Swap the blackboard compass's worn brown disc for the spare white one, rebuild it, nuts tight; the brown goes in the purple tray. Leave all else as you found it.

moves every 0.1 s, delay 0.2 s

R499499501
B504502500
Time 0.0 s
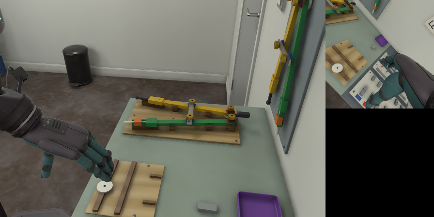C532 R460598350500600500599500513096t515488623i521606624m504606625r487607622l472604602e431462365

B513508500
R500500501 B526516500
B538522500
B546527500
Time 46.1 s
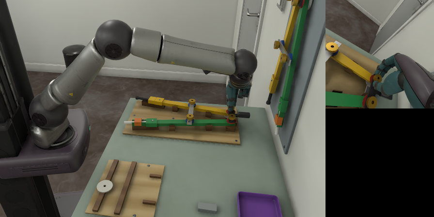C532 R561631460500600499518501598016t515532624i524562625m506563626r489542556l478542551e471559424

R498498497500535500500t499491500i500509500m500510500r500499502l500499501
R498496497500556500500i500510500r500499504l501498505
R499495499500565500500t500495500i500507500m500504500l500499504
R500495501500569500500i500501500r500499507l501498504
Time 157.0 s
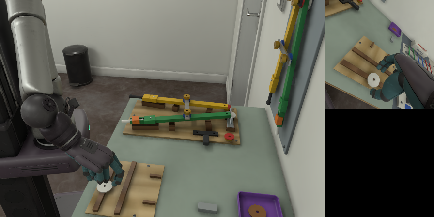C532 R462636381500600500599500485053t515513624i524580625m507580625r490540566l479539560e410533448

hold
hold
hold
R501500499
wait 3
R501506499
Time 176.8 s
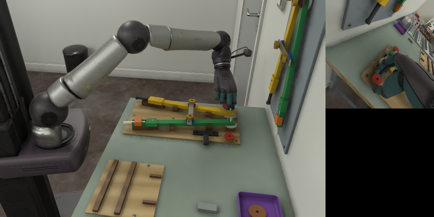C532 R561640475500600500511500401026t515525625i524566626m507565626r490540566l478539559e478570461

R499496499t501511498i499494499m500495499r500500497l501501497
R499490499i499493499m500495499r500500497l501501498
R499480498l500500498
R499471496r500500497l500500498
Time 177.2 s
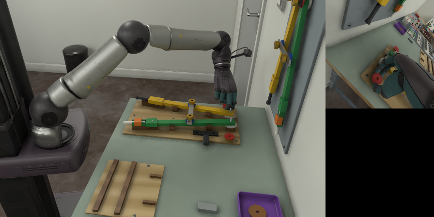C532 R561639475500600500511500401024t515526624i524566626m506565625r490540562l479540556e478570461

R499469487e496492490
R499476473r500501497l500501498e495488483
R499486463
R498493460
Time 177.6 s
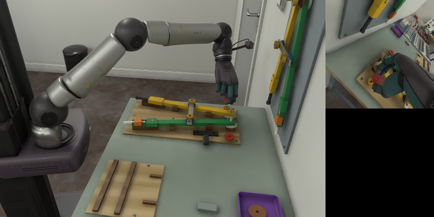C532 R561631473500600500511500401024t515526625i524565626m506564625r490540560l479540554e477568460

R498499468r500501498l500501498
R499505480
R499507491
Rr500501499
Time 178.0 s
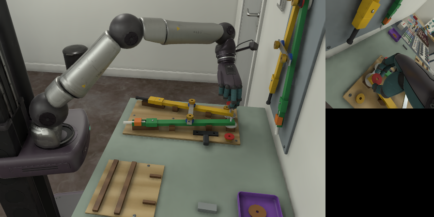C532 R561629461500600500511500401024t515526625i524565626m506564625r490541557l478541552e475563453

hold
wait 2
R499501499
R499503500
R499507500
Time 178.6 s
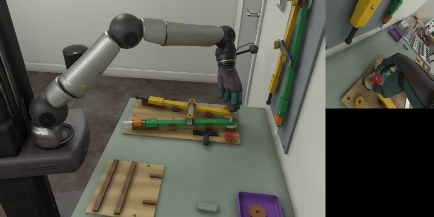C532 R561630460500600500511500401024t515526625i524565626m506564625r490542556l478542551e475562452

R499509500
R499511499
R499510499
R499507499
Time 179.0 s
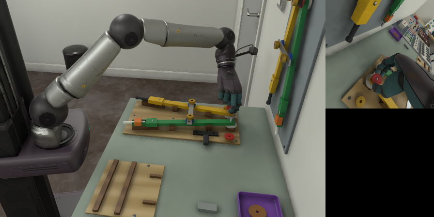C532 R561633460500600500511500401024t515526625i524565626m506564625r490542556l478542551e475563453

hold
R499501499
hold
Rt500510497r499501500
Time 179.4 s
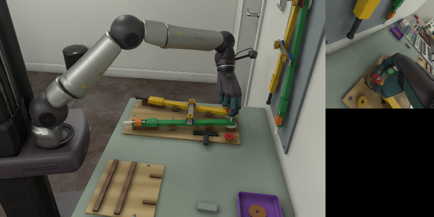C532 R561635460500600500511500401024t515526625i524565626m506564625r490542556l478542551e475563453

hold
Rt500505499i500497499m500498499
Rt501500500i500500501m500499500r501499500
Rt501498500i500502500m500502500
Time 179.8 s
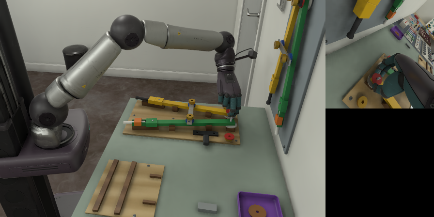C532 R561635460500600500511500401024t514526624i524565626m506564625r490543556l478542551e475563453

Rt500496500i500504500m500504500
Rt500496500i500505499m500505500
Rm500505500
Rt500499500m500503500r500498503l500499501
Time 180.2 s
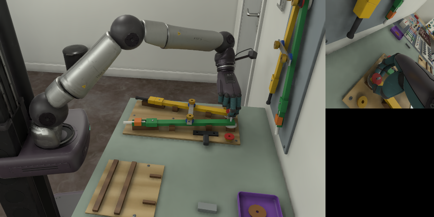C532 R561636460500600500511500401028t515524624i524567626m506566626r491542556l478542551e475563453

Rt500501500r499499506l501498505
R499495499t500497500i500504500m500505500r499499505l500498504
R499487498m500504500l500499503
R497481490r500500502l501498503
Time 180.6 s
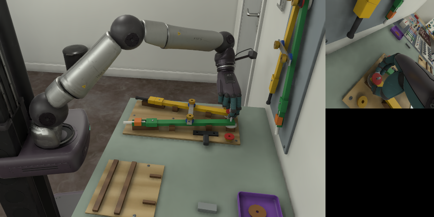C532 R561636460500600500511500401035t515521624i524572625m506571626r490540560l479540554e475563453

R494479478r500500502l501499503
R491484460r500500502
R487490444r500500502e484480471
R486498436r500500502l500500501
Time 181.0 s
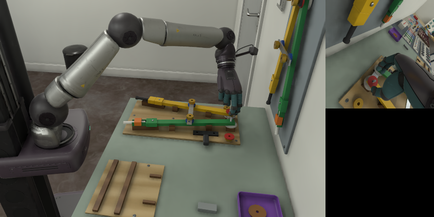C532 R560630456500600500511500401042t515518624i524575625m506575626r490540563l479538557e472559450

R486504438r500500502l500500501
R488511453
R492516470l500501501
R496516486
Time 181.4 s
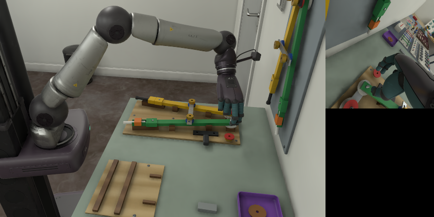C532 R556629438500600500511500401042t515518624i524575625m506575626r490540565l479538559e468554441

R498510494
hold
hold
hold
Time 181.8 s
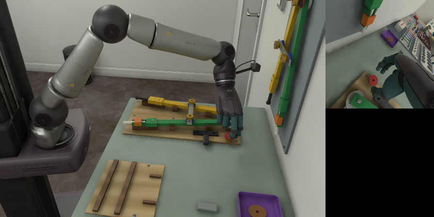C532 R555634430500600500511500401042t515518624i524575625m506575626r490540566l478539559e467553439

R499505500
R499511501t500505500i500495500m500494500
R499515501
R500514500t500505500i500495500m500494500
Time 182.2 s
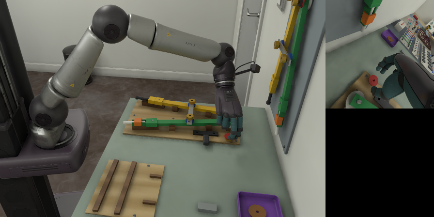C532 R555636430500600500511500401040t515519624i524574625m506574626r490540566l478539559e467554439

R500509500t500504500i500495500m500494500
Rt500504500i500495500m500494500
R499501500501500500500t500504500i500495500m500494500
Rt500499500i500494500m500499500
